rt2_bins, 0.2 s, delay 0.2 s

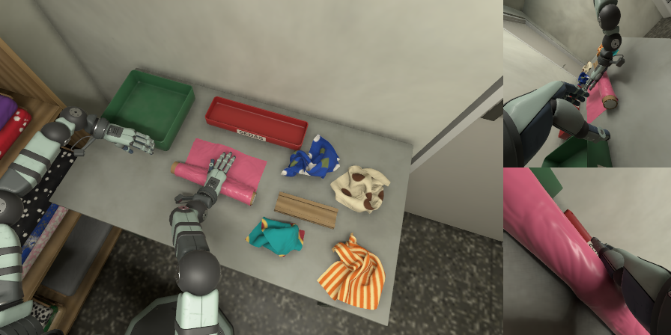R 667 -5 -2, 46 -3 -89, 88 -5 46, 25, tips 47 87 63, 23 120 82, 3 129 86, -14 122 82. L 622 241 117, 7 -34 -94, -17 92 -34, 70, tips 12 2 104, 18 -81 106, 3 -81 105, -11 -81 102. Base. Camera 332 -249 957, 39 15 -91, 34 -94 -1

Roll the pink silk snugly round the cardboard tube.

0 137 128 128 128 128 128 176 128 128 128 128 128 128 128 128 128 128 128 128 128 128 128 128 128 128 35 128 128 128 128 128 128 128 128 128 128 128 128 128 128 128
